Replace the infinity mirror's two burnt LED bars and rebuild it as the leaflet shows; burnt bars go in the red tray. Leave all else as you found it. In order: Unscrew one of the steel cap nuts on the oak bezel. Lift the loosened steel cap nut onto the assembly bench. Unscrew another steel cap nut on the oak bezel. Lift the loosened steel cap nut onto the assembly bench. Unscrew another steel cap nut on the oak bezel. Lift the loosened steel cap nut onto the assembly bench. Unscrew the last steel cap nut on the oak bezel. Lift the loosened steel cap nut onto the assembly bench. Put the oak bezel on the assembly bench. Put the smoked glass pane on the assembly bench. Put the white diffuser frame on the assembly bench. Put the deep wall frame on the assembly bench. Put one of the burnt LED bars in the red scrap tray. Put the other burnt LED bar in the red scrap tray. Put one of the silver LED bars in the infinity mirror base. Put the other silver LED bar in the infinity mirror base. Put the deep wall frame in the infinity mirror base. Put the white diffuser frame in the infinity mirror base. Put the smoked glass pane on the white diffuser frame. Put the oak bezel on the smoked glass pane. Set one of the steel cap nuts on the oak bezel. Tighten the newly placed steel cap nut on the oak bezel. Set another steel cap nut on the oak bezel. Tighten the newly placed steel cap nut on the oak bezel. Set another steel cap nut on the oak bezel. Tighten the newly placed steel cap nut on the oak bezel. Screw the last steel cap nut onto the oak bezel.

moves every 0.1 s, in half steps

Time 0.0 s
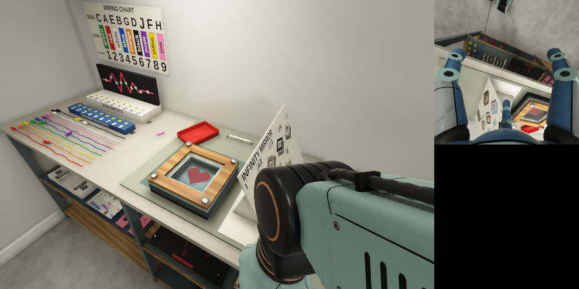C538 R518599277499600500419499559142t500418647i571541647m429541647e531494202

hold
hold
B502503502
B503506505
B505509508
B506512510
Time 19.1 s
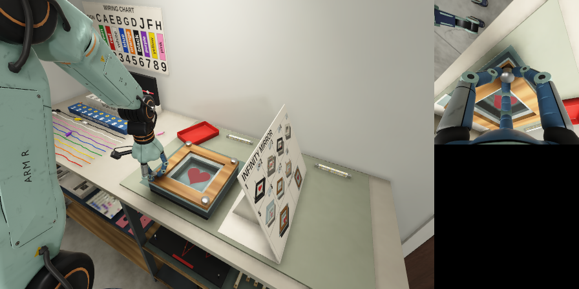C538 R448627373501600500502500600019t500483646i515510647m485508647e438501314

R493496502498388501500i483484489m523493488
R494498500498388501500
R494496500499388502500
R494496498499388502500
R495496496500388500500
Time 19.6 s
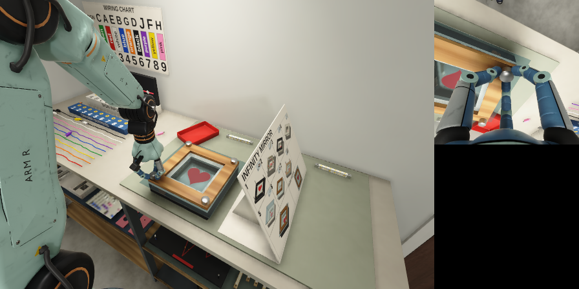C538 R448627373500600500414500551019t500482647i517508647m486507646e438502315

R495496496498390499500i482487489m521495488
R495496496498388499500
R497496497498388501500
R497496495498388501500
R499496496500388500500i480489488m519494490
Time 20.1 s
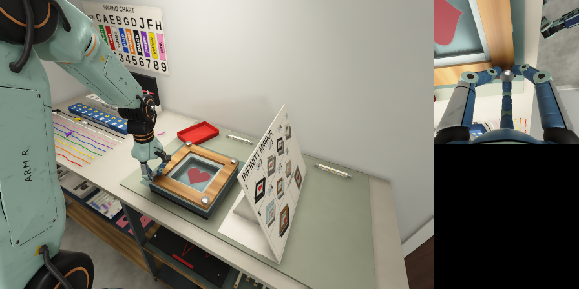C538 R447627373500600500413500451019t500482647i518507647m487508646e438502315

R499496496500388500500
R499496496498394501500
R501496498498434499500
R501496498500476500500
hold
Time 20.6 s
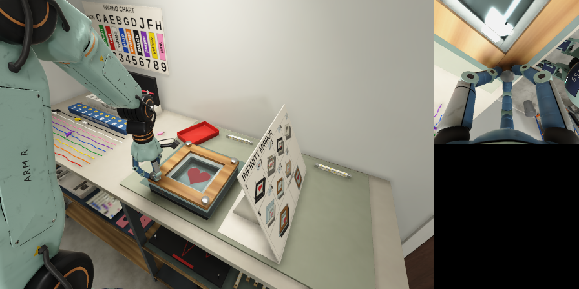C538 R447627373500600500467500406019t500483646i518508647m487508646e438502315

Ri479489488m518492490
R501496498500502500500t500512495i484491492m514494493
R501496498500504500500t500504499i494497498m505498498
R501496498500514500500t500499500i501500500m499501500
R501498498500552500500t500497500i503502500m498502500
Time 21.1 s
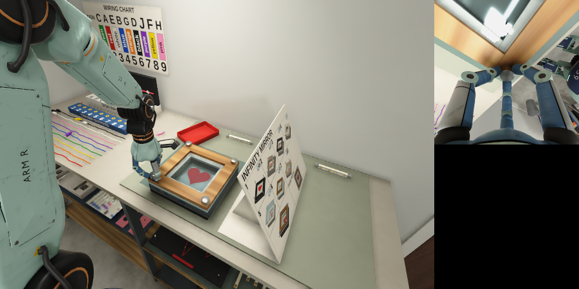C538 R447627373500600500458500409023t500480647i520508648m486509647e438501314

R501498498501590498500t500496499i503502499m496502499
R500500500501608498500
R500500500500612500500m498501500
R500500500500612500500
R500500500501612498500
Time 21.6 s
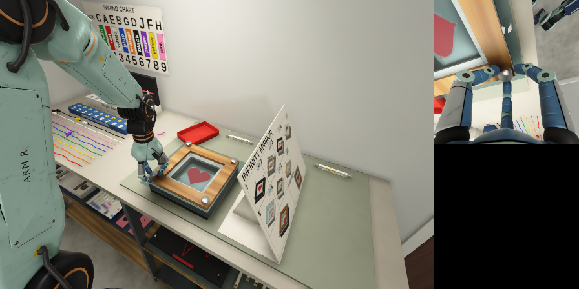C538 R447626373500600500401500487029t500477646i522510647m483511646e438501314

R500500500501612498500
R500500500502612501500
R500500500502612501500m499500500
R500500500501614498500i499501500
R500500500501612498500m498500500
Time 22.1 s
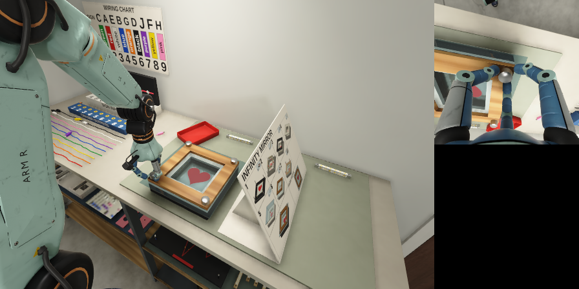C538 R447627373501600500440500580030t500477646i522511647m482512646e438501314

R500500500500610500500m499500500
R500500500500612500500
R500500500500614500500
R500500500502612501500
R500500500502612499500
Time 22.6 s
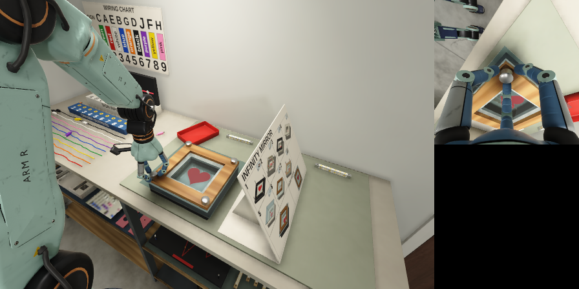C538 R447627373500600500540500591031t500477646i522511647m481512646e438501314

R500500500501614498500
R500500500500612500500
R500500500502612501500
R500500500501610498500
R500500500501612498500
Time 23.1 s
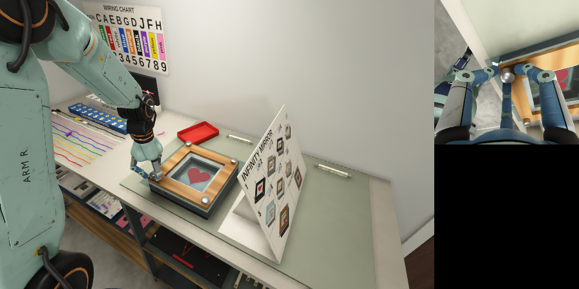C538 R447627373500600500599500510031t500477646i522511647m481512646e438501314

R500500500500614500500i499500500
R500500500502612501500
R500500500502612499500i499500500m499500500
R500500500501612498500
R500500500500612500500
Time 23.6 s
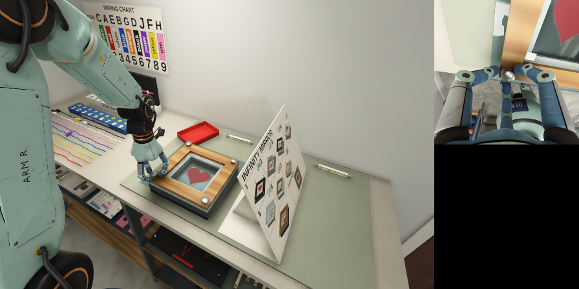C538 R447627373500600500558500418030t500477646i521511647m480512646e438501314

R500500500500614500500
R500500500501604498500
R500500500501564498500
R500500500500524500500
hold
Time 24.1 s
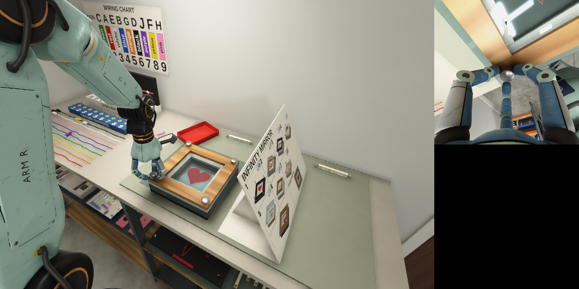C538 R447627373500600500500500400030t500477646i521511647m480512646e438501314

hold
R500500500500498500500t500504500i495498500m504498500
R500500500500496500500
R500500500500496500500t500504500i495497500m504498500
R500500500500488500500t500505500i500500499m504497500
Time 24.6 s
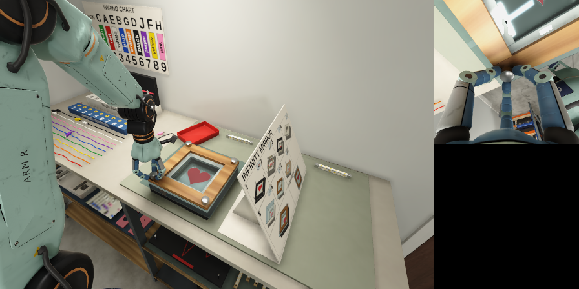C538 R447627373500600500503500400024t500480647i518511648m484510647e438501314

R498500499500450500500t500499500m504497500
R498500499500410500500t500501499i496497498m501499499
R500500500500392500500t500507497i488492496m508497496
R500500500499388502500t500513494i482489491m514493491
R499500502498386501500t500515493i479486488m519490489
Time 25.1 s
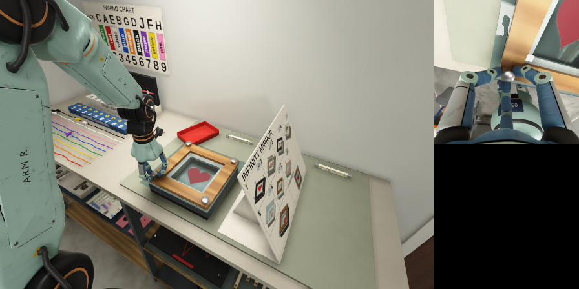C538 R447627373500600500579500438020t500483646i516512647m485507646e438501314

R499498502500390500500
R499496502500388500500
R499496502499388502500i481485488m519492489
R499498502499386502500i481484488
R499498504500388500500i482484488m520493489
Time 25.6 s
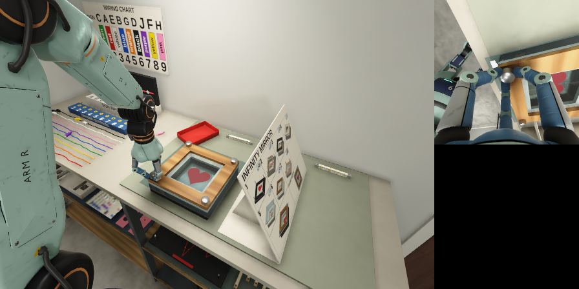C538 R447627373500600500593500538019t500483646i515512647m484507646e438501314

R497496503500388500500
R497496503499386502500
R497496503499388502500
R497496503500390500500i483484489m520494490
R495496503500388500500
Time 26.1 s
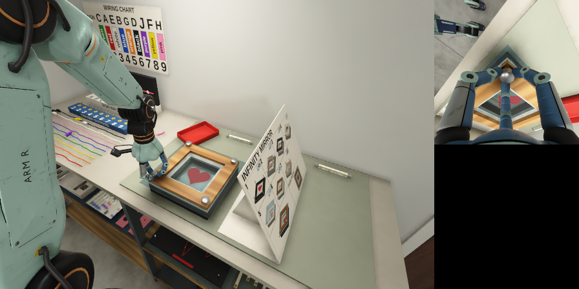C538 R448627373500600500513500599019t500483646i514511646m483507646e438501314

R495496503499388502500m521494489
R496496501499388502500
R496496501500388500500
R496496501500388500500
R496496501498386499500
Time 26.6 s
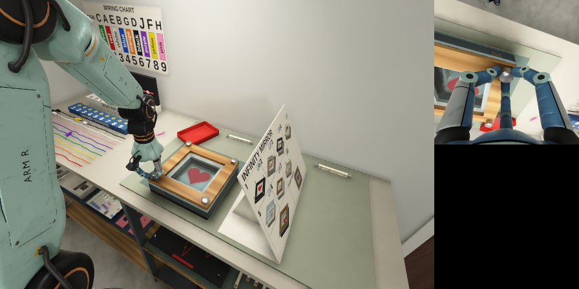C538 R447627373500600500420500560019t500482646i515510647m484506646e438501314

R496496499498388499500
R494496498499390502500
R496496499499388502500
R497496497499388502500t499515493m520496491
R497496497498388499500
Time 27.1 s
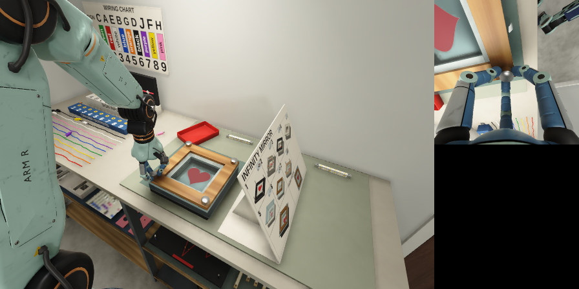C538 R447627373500600500408500460019t500481646i516509647m485507646e438501314

R499496498498390499500
R499496498499388502500t499516493i481488488m518495491
R499496498499396502500
R501498498500434500500
hold
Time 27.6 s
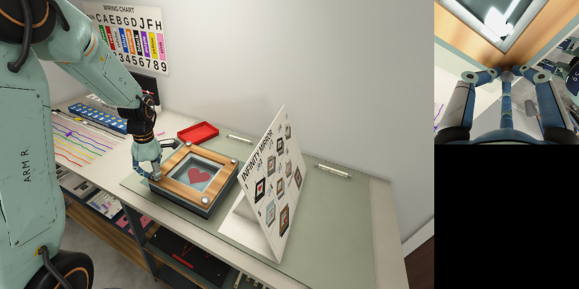C538 R447627373500600500466500406019t500482646i517509647m486508646e438501314

R500496500500496500500t499514493i479487487m517493491
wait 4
R501496498
R501494498
hold
Rt499515493i479488487m517493491
hold
hold
R501494498500504500500t500508497i489494494m509496496
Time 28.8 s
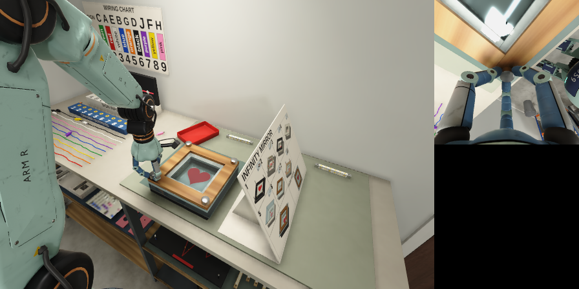C538 R447627373500600500467500406019t500482646i516509647m486508646e438501314

R501494498500514500500t500499500i500499500m501500500
R500494500500550500500t500498500i502501500m498501500
R500496500501590498500t500496500i503502500m497502500
R501498498501608498500t500497499m497501499
R498502499500610500500
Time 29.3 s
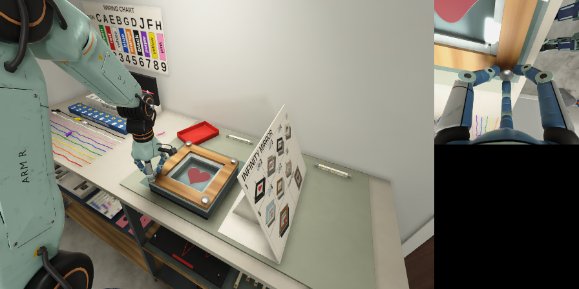C538 R447626373500600500421500439027t500478647i520511648m483509646e438501314

R500502500500612500500m498501500
R500500500500612500500i500500499m498502500
R500500500501612498500
R500500500501612498500
R500500500500610500500
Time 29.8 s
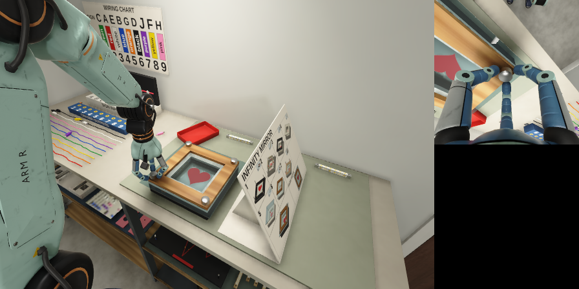C538 R447626373500600500408500539030t500477646i520511647m480511646e438501314

R500500500502612501500
R500500500502614499500
R500500500501614498500
R500500500500612500500
R500500500500610500500
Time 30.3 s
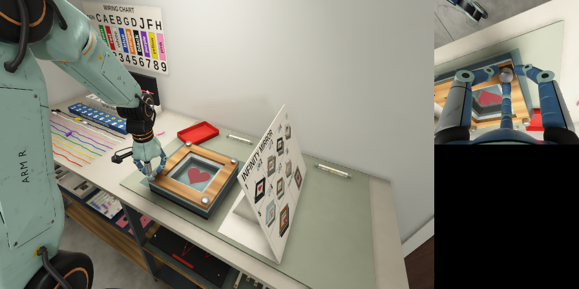C538 R447626373500600500489500599030t500477646i520511647m480511646e438501314

R500500500502610501500
R500500500502612501500
R500500500500612500500
R500500500501612498500
R500500500501612498500
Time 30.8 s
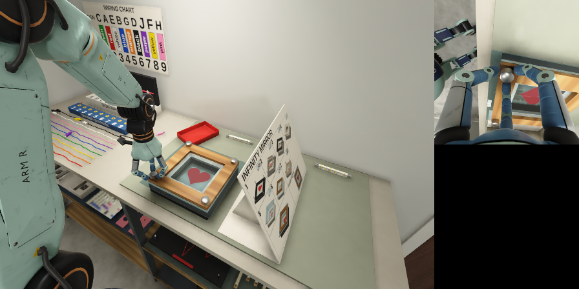C538 R447626373500600500581500559030t500477646i520511647m480511646e438501314

R500500500500612500500
R500500500502612501500
R500500500502612499500
R500500500501610498500
R500500500500610500500
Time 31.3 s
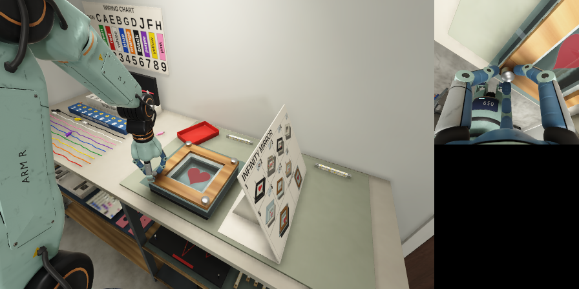C538 R447626373500600500591500459030t500477646i520511647m480511646e438501314

R500500500500614500500
R500500500501612498500
R500500500501612498500
R500500500501602498500
R500500500500566500500
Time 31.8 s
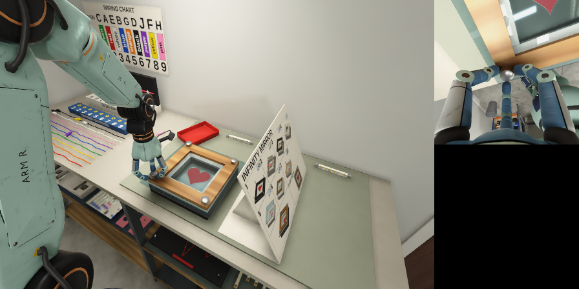C538 R447626373500600500511500401030t500477646i520511647m480511646e438501314

hold
R500500500500504500500
hold
hold
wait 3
R500502500
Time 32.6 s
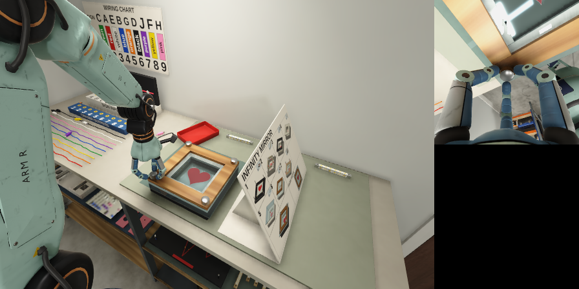C538 R447626373500600500501500400030t500477646i520511647m480511646e438501314

hold
hold
hold
R500500500500498500500t500504500i495498500m503498500
hold
R500500500500496500500t500504501i495498500m503498501
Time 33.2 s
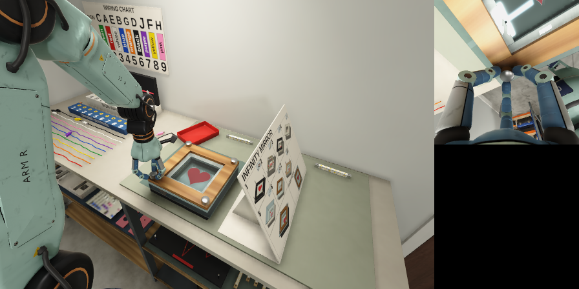C538 R447626373500600500502500400025t500480646i518511647m482510646e438501314

R500500500500488500500t500499500i500500499m504498500
R500500500500450500500m504498500
R498500499500410500500m505497500
R499500502500392500500t500507498i492495497m507497497
R499500502499388502500t500513495i484490493m513493492
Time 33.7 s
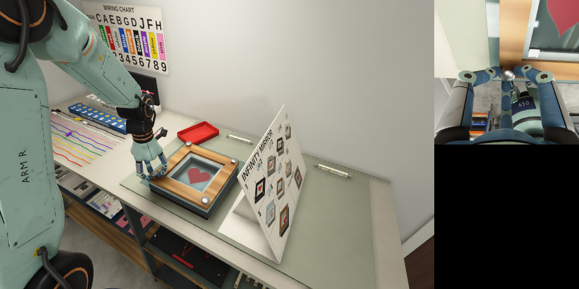C538 R447626373500600500565500424021t500482646i517512646m484507647e438501314

R499500502499388502500t500516493i479487489m519491488
R500500500499390502500t500513494i480486488m519491488
R500500500500388500500m520492488
R499500502500388500500
R499498502499388502500i482485489
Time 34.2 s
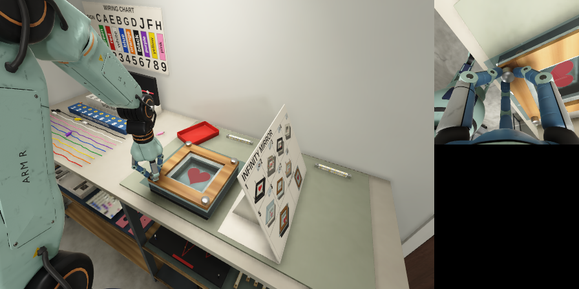C538 R447626373500600500598500518020t500483645i515512646m484507646e438501314

R499498502498388501500m520493489
R499500504500388500500
R497500503500388500500
R498498501500390500500
R497498503498390501500
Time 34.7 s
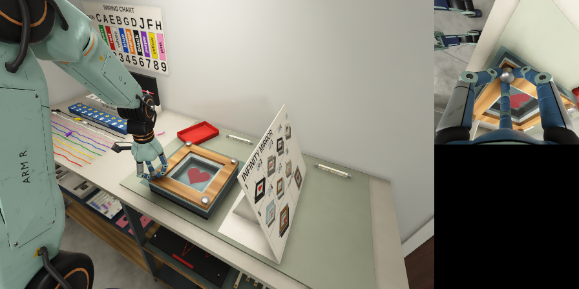C538 R447626373500600500533500594020t500483646i515512646m483506646e438501314

R497500503498388501500m522494489
R496500501499388502500
R496498501500390500500
R496500501500388500500i485486490m522496489
R496500501499386502500m523496488
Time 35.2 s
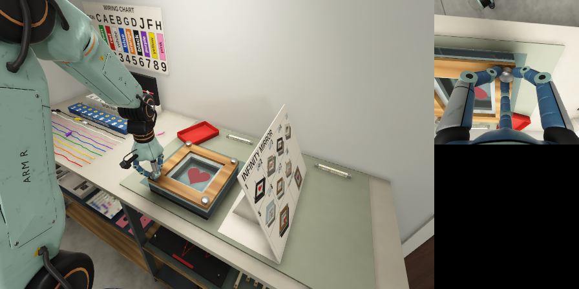C538 R448626373500600500434500575020t500482646i515511646m483506646e438501314

R496500499498388501500
R496500499498388499500
R496500499500390500500
R496500499499388502500
R497500497498388501500t499515493i482487489m520496490
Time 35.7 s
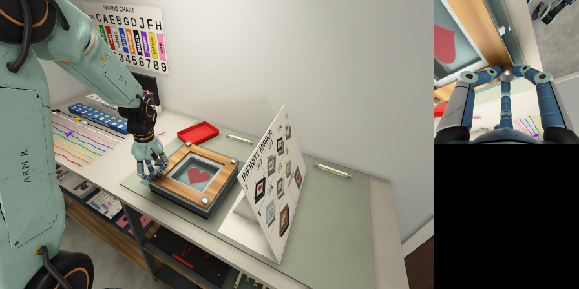C538 R447626373500600500402500479020t500482646i516510646m485507646e438501314

R497500497498390499500
R497500497500390500500
R499500498499388502500
R499500498499394502500
R499500498499436502500
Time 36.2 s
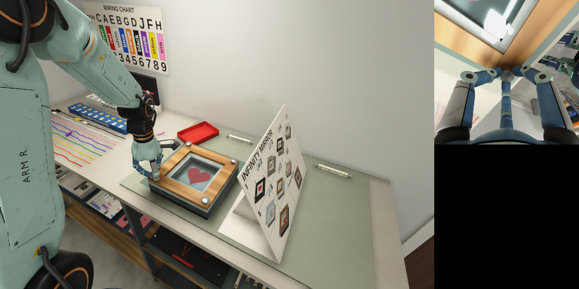C538 R447626373500600500463500407020t500482646i517510646m485507646e438501314

R499500498500476500500
Rt499514493i480488488
hold
Rt499511495i485491492m514496493
R501500498498504499500t500504499i495497498m505499498
R501500498500514500500t500499500i501500500m499501500
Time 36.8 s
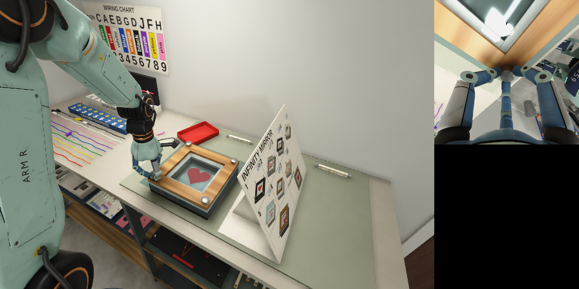C538 R447626373501600500465500406021t500482646i518511647m485508646e438501314

R501500498500552500500t500497500i503501500m498502500
R501500498500592500500t500497500m498501500
R500500500500610500500
R500500500500612500500
R500500500500614500500
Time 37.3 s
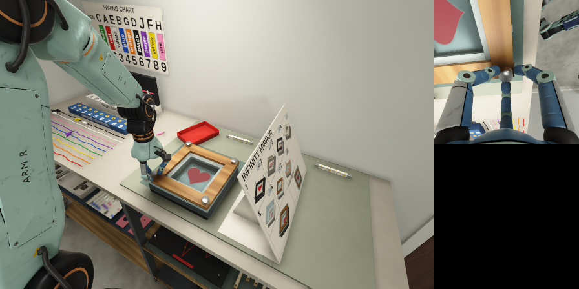C538 R447626373500600500405500468027t500478646i520511647m482509646e438501314

R500500500501614498500
R500500500501614498500t500501499
R500500500502612499500
R500500500502614501500
R500500500500614500500m500500499
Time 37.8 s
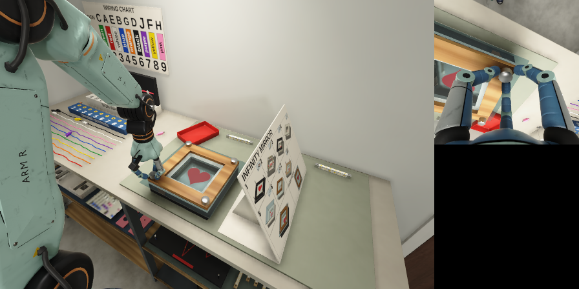C538 R447626373500600500426500568027t500478646i520511647m482509646e438501314

R500500500500614500500
R500500500500606500500
R500500500500566500500
R500500500500524500500
Rm501499500
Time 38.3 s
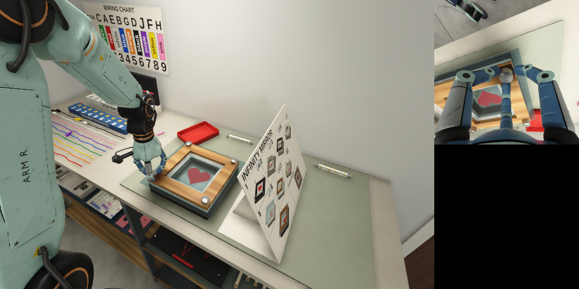C538 R447626373500600500479500598027t500479646i520511647m482510646e438501314

R500500500500500500500m502498500
hold
Rt500503501i496498500m500501500
Rm499501500
R498500499500498500500t500498501i495498500
R498500499500496500500i495497500m499501500
R500500500500486500500i496497500
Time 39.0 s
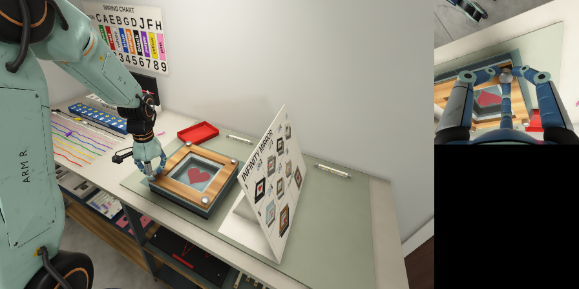C538 R447626373500600500478500598025t500478647i515509647m480511646e438501314

R500500500500450500500t500501500i499499500
R500500500500410500500t500507497i493496496m508496497
R500500500500390500500t500513495i486491491m515492493
R502500501499386502500t500516493i481489488m518489490
R502498501499386502500i483489489m516491491
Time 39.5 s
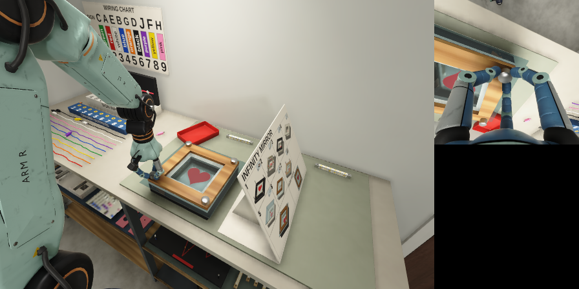C538 R447626373500600500415500552020t500480646i513508646m484510645e438501314

R501498502500388500500
R499498502500388500500
R499498504500388500500m515490492
R499498504500386500500
R499498504500386500500
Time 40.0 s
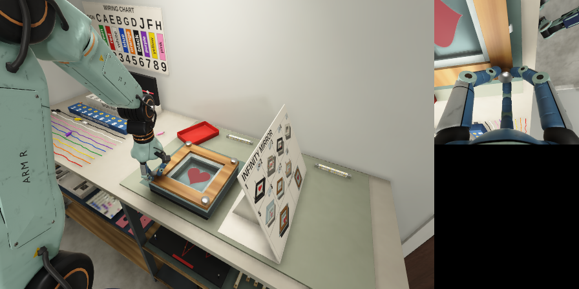C538 R447626372500600500412500452020t500480646i514508646m485510645e438501314

R499498504500386500500
R497496503500394500500
R497494503500434500500
R497490503500476500500m513490493
hold
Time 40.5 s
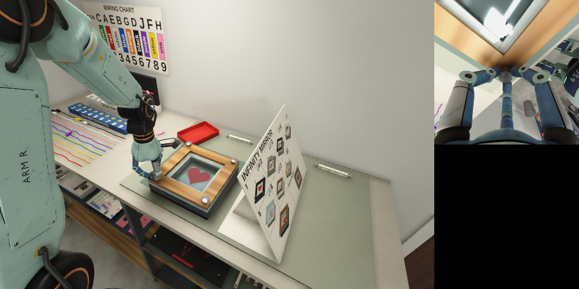C538 R448626373500600500467500406020t500480646i514508646m485510645e438501314

hold
hold
R495494503500504500500t500510496i487492493m509493495
R495494503500514500500t500502499i497498499m502498499
R495494503502548501500t500499500i501501500m499501500
R497494503502584501500t500497500i502502500m497501500
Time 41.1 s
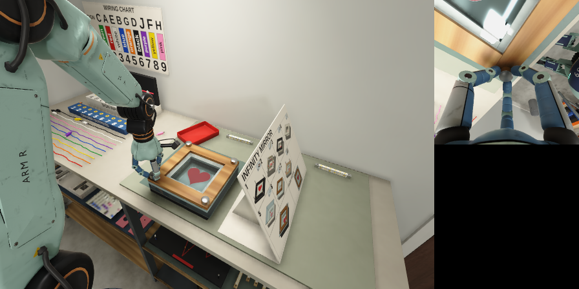C538 R447626373500600500453500412023t500479647i517508648m485511646e438501313

R498498501500602500500i500502499m497501500
R500502500500606500500m498501500
R500502500501606498500t500501500
R500502500501606498500
R500502500502604501500i502501500
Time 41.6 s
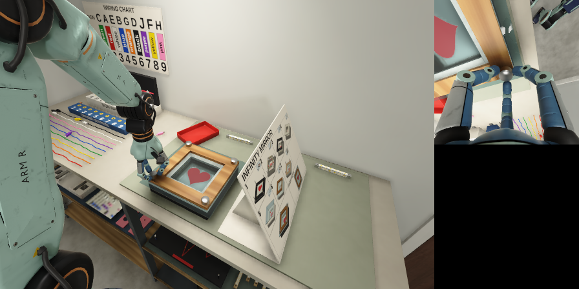C538 R447625373501600500400500490026t500478647i517510647m482512646e438501314

R500502500502604501500t500500499
R500500500500604500500i502501500
R500500500500602500500m499500500
R500502500500604500500t500500501
R500502500500604500500t500500501
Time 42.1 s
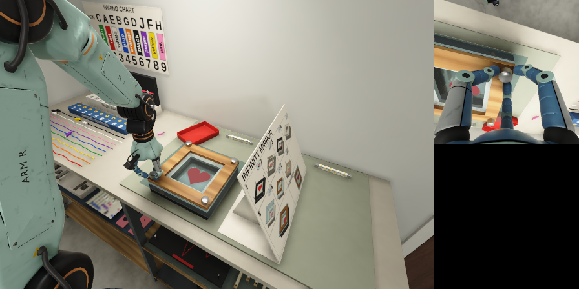C538 R447626373500600500436500577028t500478646i519511647m481512646e438501314

R500500500501604498500m499500501
R500500500501596498500
R500500500500562500500t500499500
hold
hold
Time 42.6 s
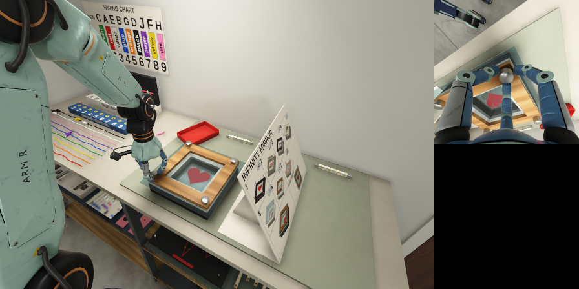C538 R447626373500600500497500600030t500477647i519511647m480512647e438501314

hold
Rt500505500i495497500m504497500
R500500500500498500500
R500500500500496500500t500505500i495497500m505497500
R500500500500488500500t500501500i495497500m500500499
R500500500500452500500t500506497i493496496m508495496
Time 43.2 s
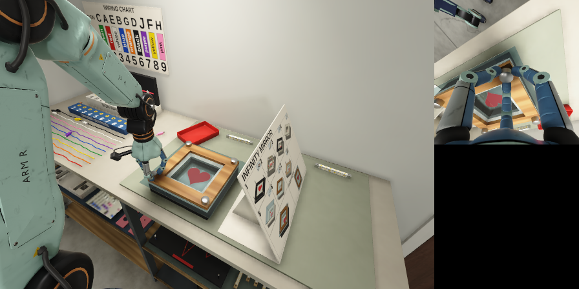C538 R447626373500600500493500600023t500480647i516509648m482510648e438501314

R500502500500416500500t500511495i487492492m515491492
R500502500500400500500t500513494i486491491m517491492
R500500500499398502500t500513494i485490491m518491491
R500500500499398502500t500515493i484490490m518490490
R500500500500396500500t500516492i483490490m519489489
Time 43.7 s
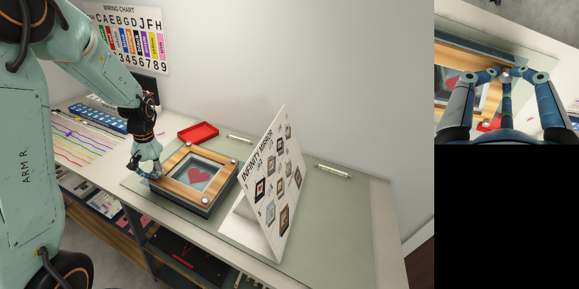C538 R447626373500600500418500557019t500481647i514507646m484510646e438501314

R498498499500396500500
R498498501498396499500i482491490m518488489
R499500502498396499500
R498500501499396502500
R498500501499396502500
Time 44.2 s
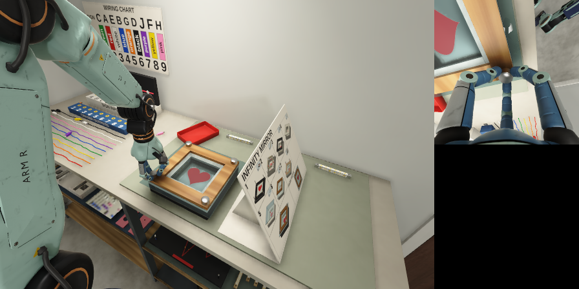C538 R447626373500600500407500464019t500481647i515507646m485510646e438501314

R498500501500396500500i482492490m516488490
R498500501500396500500
R498498501499402502500
R498496501499440502500
R498492501500478500500
